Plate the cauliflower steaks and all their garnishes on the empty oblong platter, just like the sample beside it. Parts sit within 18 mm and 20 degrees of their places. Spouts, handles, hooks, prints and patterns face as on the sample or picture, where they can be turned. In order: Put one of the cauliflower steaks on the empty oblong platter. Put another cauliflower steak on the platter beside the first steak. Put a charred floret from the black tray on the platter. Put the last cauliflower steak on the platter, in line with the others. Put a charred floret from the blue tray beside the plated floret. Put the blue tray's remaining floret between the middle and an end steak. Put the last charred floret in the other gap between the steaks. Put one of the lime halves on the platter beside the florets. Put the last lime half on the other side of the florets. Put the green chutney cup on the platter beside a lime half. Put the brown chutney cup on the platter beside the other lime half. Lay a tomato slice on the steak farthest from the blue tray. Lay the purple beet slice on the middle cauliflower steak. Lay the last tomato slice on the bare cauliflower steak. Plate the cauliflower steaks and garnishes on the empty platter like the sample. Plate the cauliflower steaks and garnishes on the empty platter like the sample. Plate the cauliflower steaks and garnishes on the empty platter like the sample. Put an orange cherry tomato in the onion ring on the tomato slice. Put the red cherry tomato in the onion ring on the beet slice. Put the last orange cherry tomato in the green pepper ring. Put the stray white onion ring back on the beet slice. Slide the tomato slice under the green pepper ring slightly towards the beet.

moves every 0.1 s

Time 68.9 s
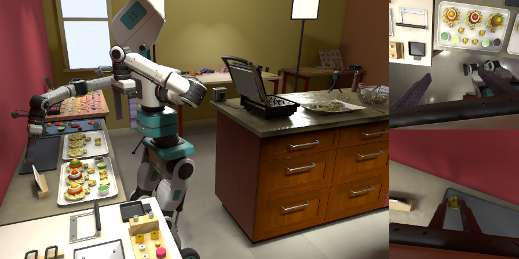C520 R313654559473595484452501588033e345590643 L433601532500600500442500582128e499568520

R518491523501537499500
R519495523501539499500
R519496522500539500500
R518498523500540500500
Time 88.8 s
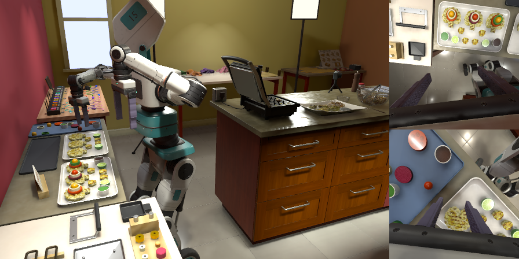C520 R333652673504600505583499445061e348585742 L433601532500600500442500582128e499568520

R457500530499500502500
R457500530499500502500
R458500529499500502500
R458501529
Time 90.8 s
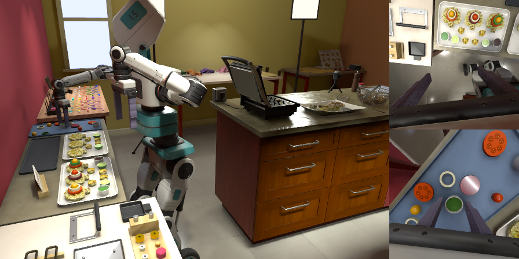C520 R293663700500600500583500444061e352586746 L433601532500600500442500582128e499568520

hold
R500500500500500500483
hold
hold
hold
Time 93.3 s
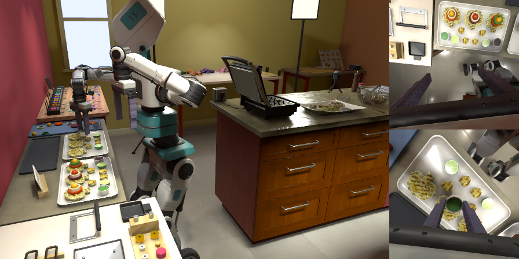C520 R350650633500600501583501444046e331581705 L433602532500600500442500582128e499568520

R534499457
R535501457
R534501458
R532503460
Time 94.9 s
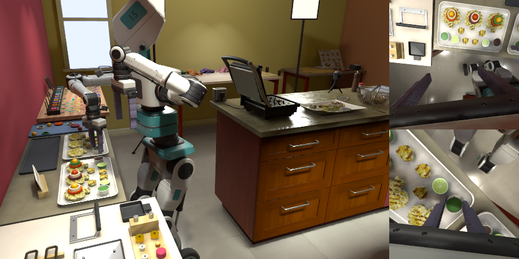C520 R376663602500600500583500444046e334586663 L433601532500600500442500582128e499568520

R500501500
hold
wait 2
R500499500
R500493500
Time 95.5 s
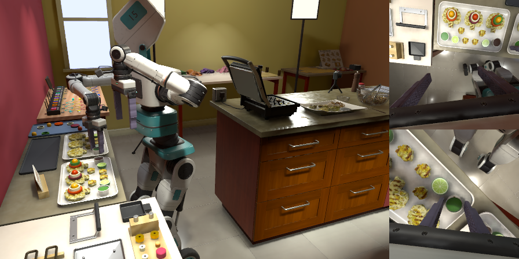C520 R376663602500600500583500444055e334586663 L433601532500600500442500582128e499568520

R499486503
R496481512
R493479524501500499506
R489483535
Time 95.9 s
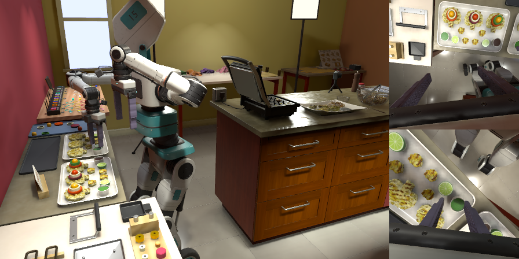C520 R375656605500600500583500444055e332582669 L433601531500600500442500582128e499568520

R487489544501500499500
R485495547502500499500
R485498548
R486500548502500499500
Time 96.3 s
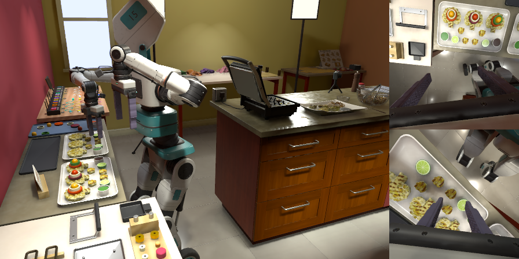C520 R369652624501600501583500444061e329581691 L433601532500600500442500582128e499568520

R486500548e507499553
R485500548502500499500e512499554
R485500548e517501557
R485500548502500499500
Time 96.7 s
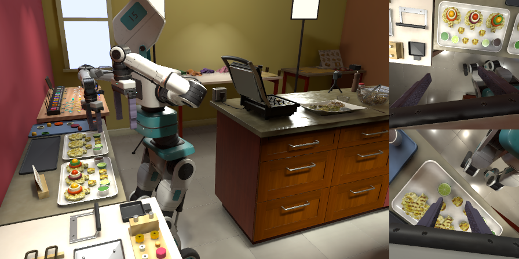C520 R361652648503600503583499444061e334582717 L433601531500600500442500582128e499568520

R485500547
R486501547502500500500
R485500548502500500500
R485500548502500499500
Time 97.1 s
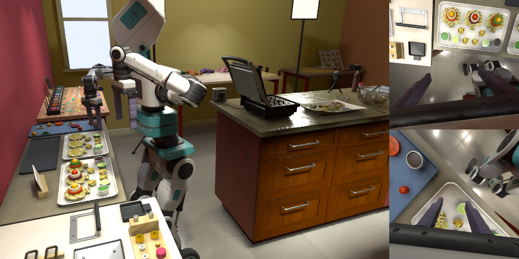C520 R354652669504600504583499445061e348584742 L433601532500600500442500582128e499568520

R485500548502500499500
R485501548
R486501547502500500500
R486503545502500500500e538506520
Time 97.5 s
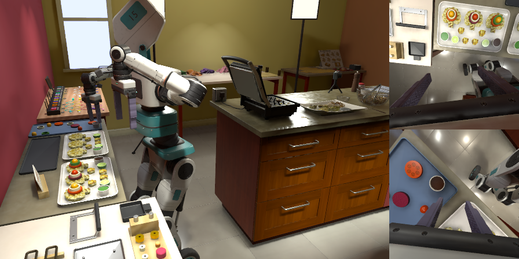C520 R348652688505600506583499445061e368586758 L433601532500600500442500582128e499568520

R487505541502500499500e532507514
R490507532502500499500
R493508521
R497506510
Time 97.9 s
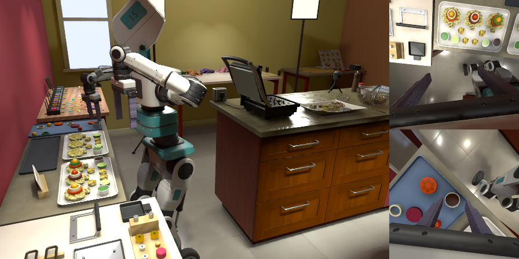C520 R343655705506600508583499445061e379588763 L433601532500600500442500582128e499568520

hold
R500500500501500500500
hold
R500502500
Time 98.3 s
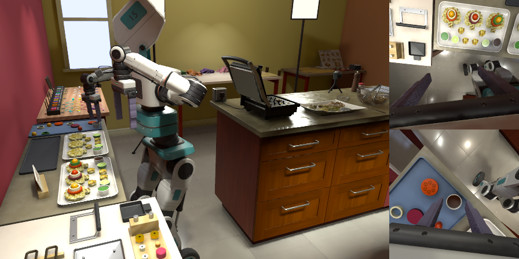C520 R343656705506599509583500445061e379588763 L433601532500600500442500582128e499568520

R500511499
R500519499
R500517500
R500511500
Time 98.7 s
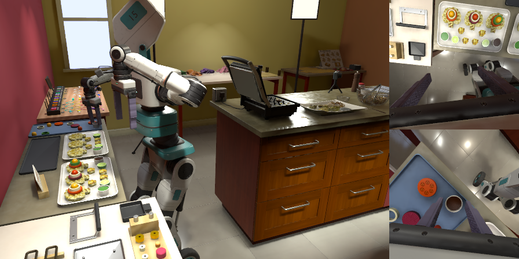C520 R343661705506599509583500445061e378587763 L433601532500600500442500582128e499568520

R500505500
hold
hold
R500500500500500500483
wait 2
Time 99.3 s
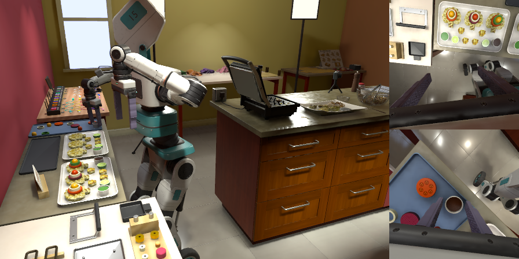C520 R343663705506599509583500445061e378587763 L433601532500600500442500582128e499568520

hold
hold
hold
R500499500
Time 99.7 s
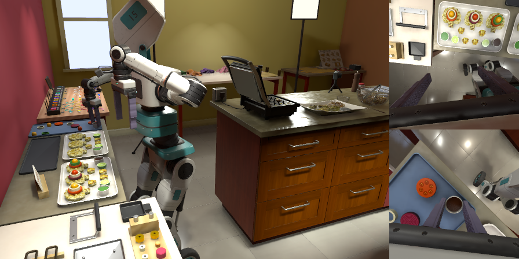C520 R343663705506599509583500445046e378587763 L433601532500600500442500582128e499568520

R500494500
R500488498
R502481492500497500500
R504476483500495500500
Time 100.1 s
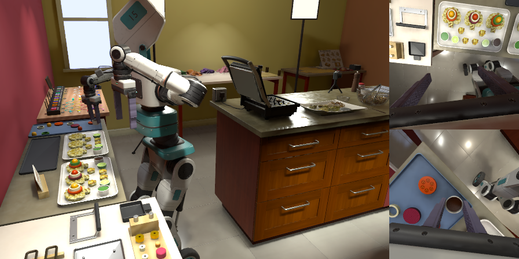C520 R343657703506599509585500447046e377587762 L433601532500600500442500582128e499568520

R506480471500494500500
R509487460500493500500
R510493455500493500500
R510498455500493500500
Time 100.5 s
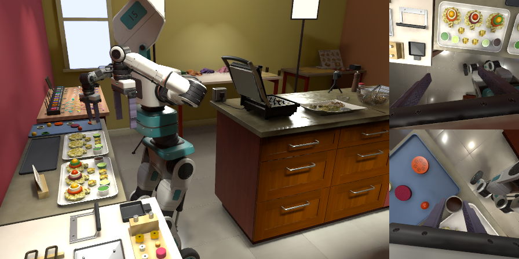C520 R347652685504599510590501456046e362585754 L433601532500600500442500582128e499568520

R510502457500493500500
R510504460500493500500
R507506469499493499500
R504507480499494499500e485497482 Le499500500
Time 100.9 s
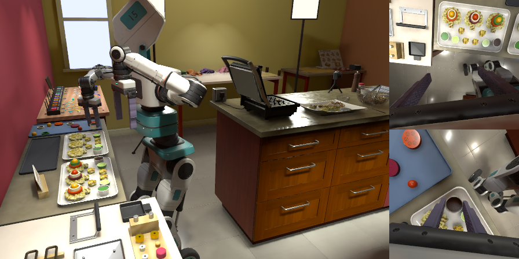C520 R351654670504599511594500466046e346585739 L433601531500600500442500582128e499568520

R502505491499496500500
hold
hold
hold
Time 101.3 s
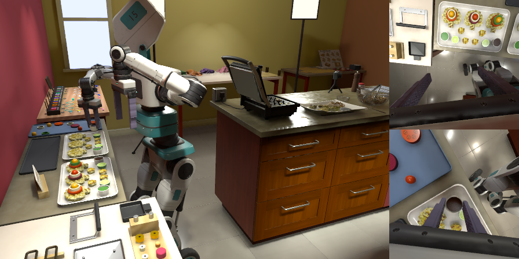C520 R352655669503599510595500468046e345584737 L433601532500600500443500582128e499568520

R500512500
R500523500
R500520500
R500511500500500500509
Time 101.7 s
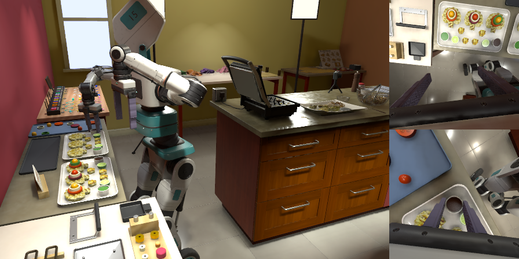C520 R352662669503599510595500468046e344586737 L433601532500600500442500582128e499568520

hold
R500501500
hold
hold
